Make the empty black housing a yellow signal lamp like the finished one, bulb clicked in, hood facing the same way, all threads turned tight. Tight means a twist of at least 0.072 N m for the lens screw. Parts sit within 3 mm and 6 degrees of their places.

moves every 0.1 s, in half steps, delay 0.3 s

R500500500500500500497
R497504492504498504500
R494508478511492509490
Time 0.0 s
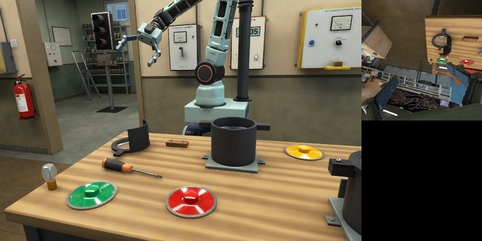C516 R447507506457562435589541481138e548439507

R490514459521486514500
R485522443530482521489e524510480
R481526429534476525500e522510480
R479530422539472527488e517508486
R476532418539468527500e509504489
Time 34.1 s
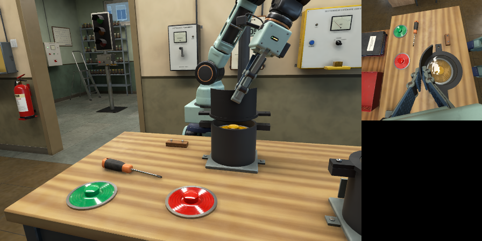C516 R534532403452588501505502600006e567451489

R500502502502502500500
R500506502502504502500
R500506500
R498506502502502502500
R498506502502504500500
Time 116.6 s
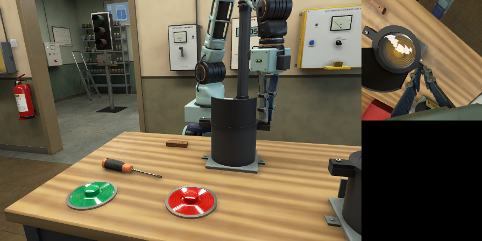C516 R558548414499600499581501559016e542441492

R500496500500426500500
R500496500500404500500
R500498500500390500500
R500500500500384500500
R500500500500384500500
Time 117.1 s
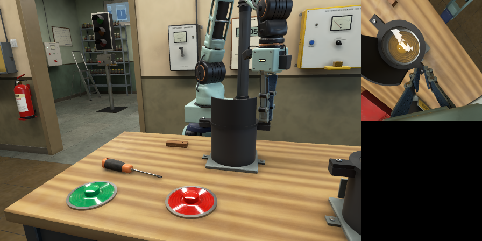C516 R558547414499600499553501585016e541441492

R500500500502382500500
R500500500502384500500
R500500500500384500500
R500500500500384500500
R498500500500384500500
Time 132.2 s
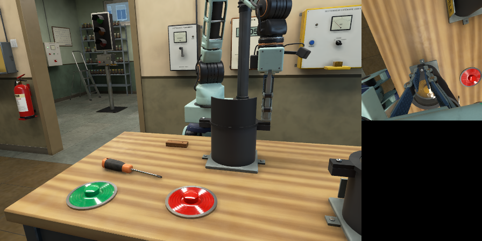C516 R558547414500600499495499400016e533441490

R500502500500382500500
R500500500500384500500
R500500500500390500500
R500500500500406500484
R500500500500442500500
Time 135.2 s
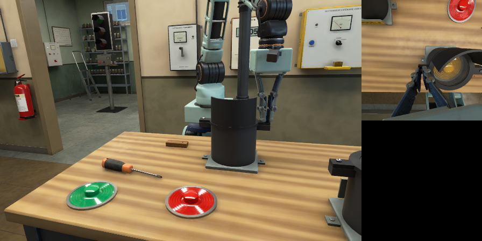C516 R558548414499600499400499505007e536441490

R498500500500504500500
R498500500500526500500
R498500500500548500500
R498500500500560500500
R498500500500562500500
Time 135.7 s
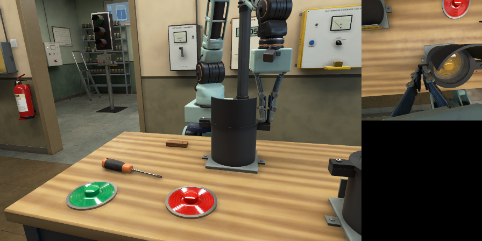C516 R558548414500600499401500512007e536441490

R498500500500562500500e512500503
R498500500500564500500
R502504500500564500500
R502502500500562500500
R502502500500564500500
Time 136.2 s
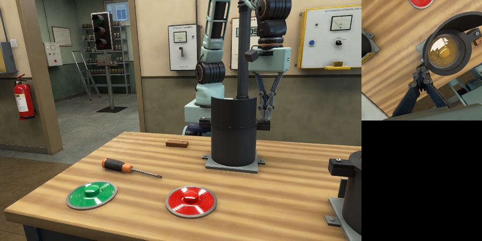C516 R557548414500600499427500569000e539441491

R502502500500562500500
R500502500500560500500
R500502500500538500500
hold
hold
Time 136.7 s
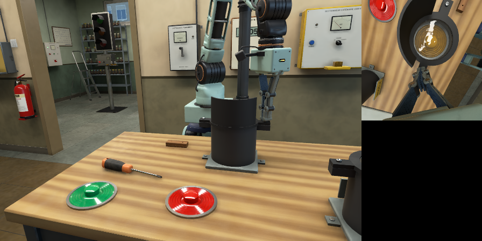C516 R558548414500600499472501596000e540441491

R500500500500500500500
hold
hold
hold
hold
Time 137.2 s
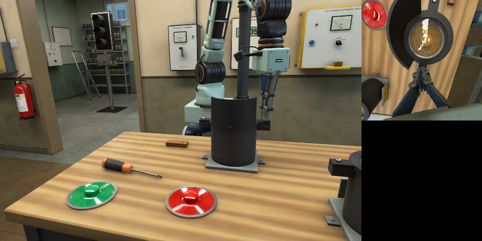C516 R557548414500600499484501599000e540441491

R500496500
R500494500500500500516
hold
R500498500
hold
R500500500500494500500
R502500500500468500500
R502500500500438500500
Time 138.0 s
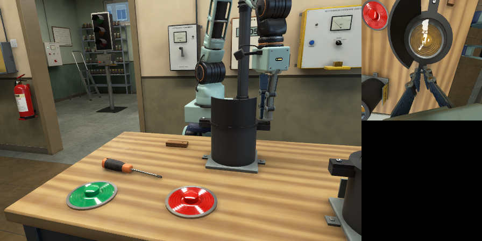C516 R557547414500600499484501599016e540441492

R500500500500418500500
R498500500500406500500
R500502500500402500500
R500504500502402500500
R500506500502402500500
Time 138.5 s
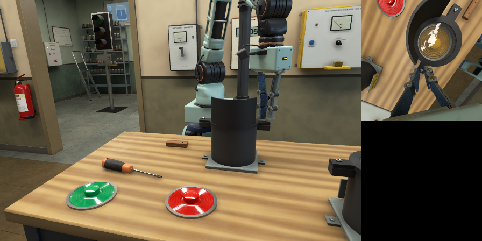C516 R558547414500600499439500579016e538441491

R500506500500400500500
R500504500500402500500
R500500500500402500500
R500500500500408500500
R500500500500418500484
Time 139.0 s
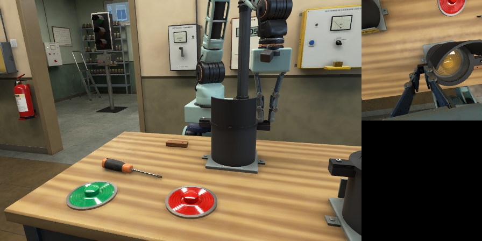C516 R558548414499600500400499507016e537441490

R500500500500450500500
hold
hold
hold
hold
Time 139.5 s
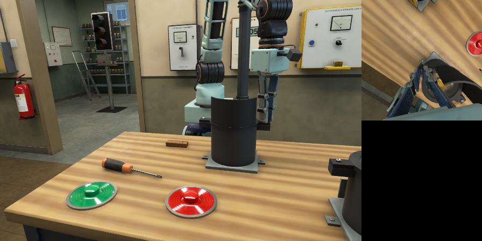C516 R558548414499600499423499437010e535441490

hold
hold
R500500500500526500500
R500500500500554500500
R500500500500562500500
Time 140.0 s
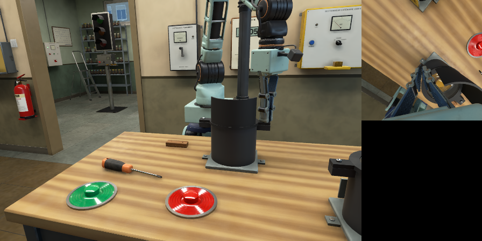C516 R558548414499600499423499436007e535441490

R500500500500560500500
R500500500500482500500
hold
hold
hold
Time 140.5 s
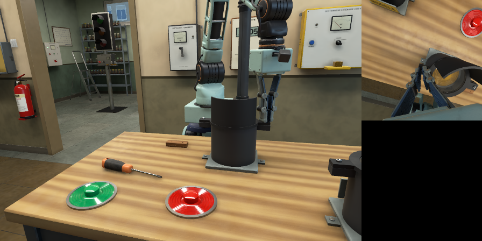C516 R558548414499600499404499474007e536441490

hold
R500500500500532500500
R500502500500566500500
R500502500500578500500
R500502498500578500500
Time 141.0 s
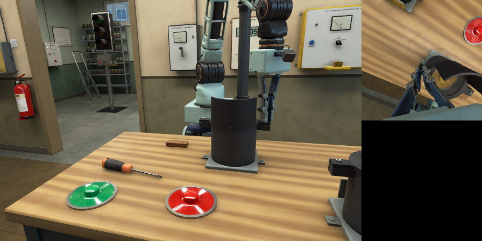C516 R558548414499600499406499465007e536441490

R498502498500580500500
R498502500500580500500
R498502500500578500500
R498502500500574500500
R498500500500548500500
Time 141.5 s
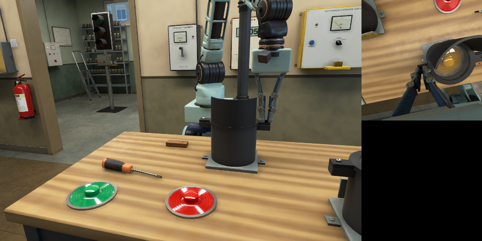C516 R558548413500600500405500531008e537441490

hold
hold
hold
R498500500500500500510
hold
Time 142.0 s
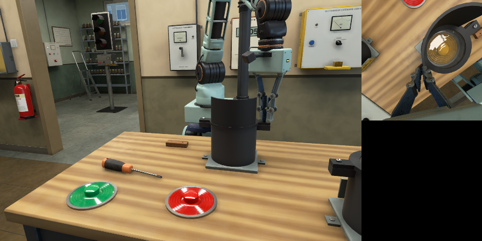C516 R558548413500600499426501567007e538441490

hold
R500502500
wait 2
R500502500500500500491
R500502500500500500491
R500502500500500500491
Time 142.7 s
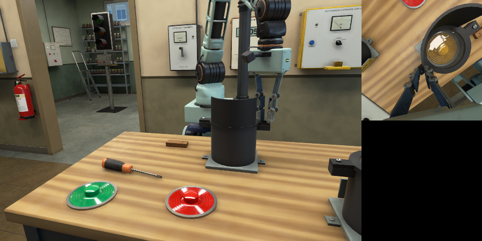C516 R557548414500600499426501568017e538441490

R500500500500500500490
hold
hold
hold
hold
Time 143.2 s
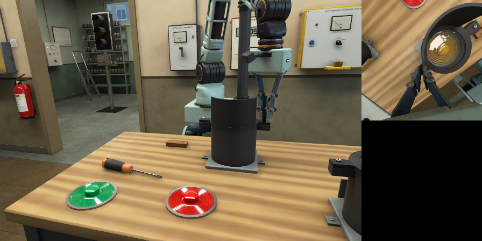C516 R558548413500600499426501568008e538441490

R500500502500504502500
R500500500500512502500
R500500500502518500500
R500500500500498500500
hold
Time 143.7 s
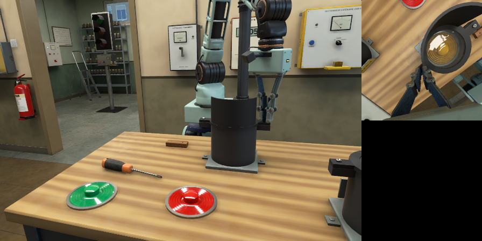C516 R558548413500600499429500570007e538441490

hold
hold
hold
R500500500500500500510
hold
hold
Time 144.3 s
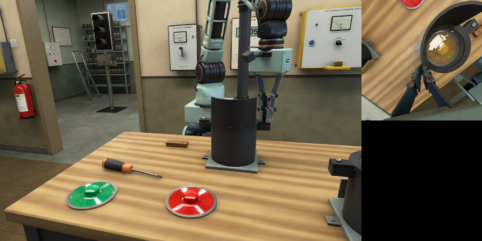C516 R558548413500600499428500570007e538441490

hold
hold
hold
R500478500
R500454500498500500521
R506430497492498497500
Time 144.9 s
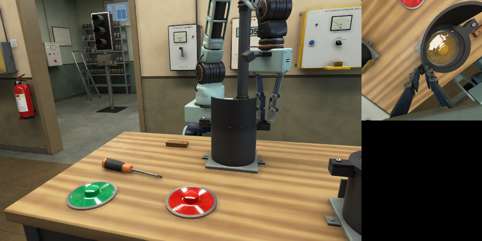C516 R558548413500600499428500570017e538441490

R512418495485496493540
R519418492473496490540
R529424489463494487540
R531430489459494486540
R531432487461494486540
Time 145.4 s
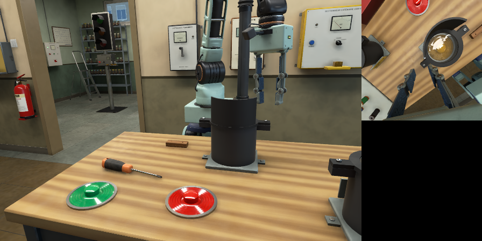C516 R559532412503599490427509568049e536439498

R525442490467494489540
R521454492473496492540
R514468495481498494500
R508480495487498495500
R504492498
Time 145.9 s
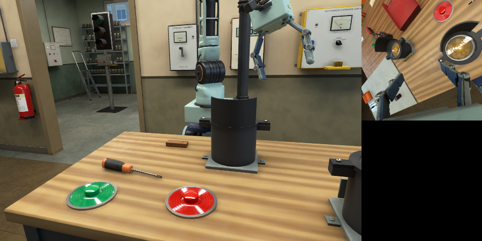C516 R567514410515589457427539555120e529436519

R502498500498500500500
hold
R500500500
hold
hold
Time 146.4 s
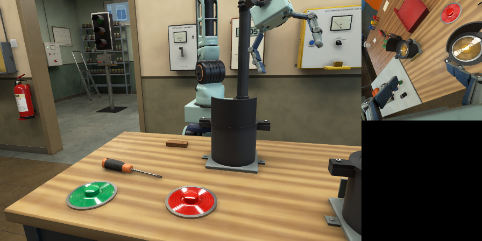C516 R569510409518585450427545551138e527436525

hold
hold
hold
hold
hold
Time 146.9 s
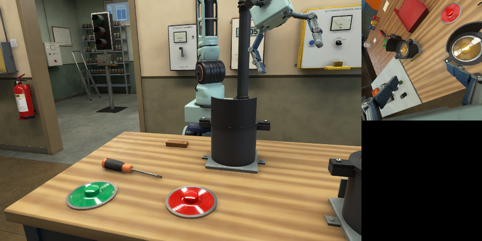C516 R569510409518585450427545551138e527436525

hold
hold
hold
hold
hold
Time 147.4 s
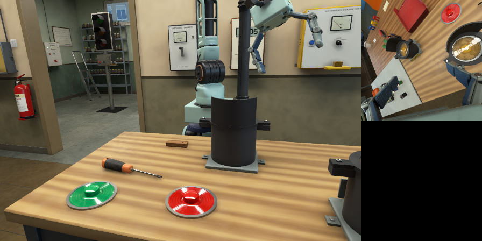C516 R569510409518585450427545551138e527436525

done
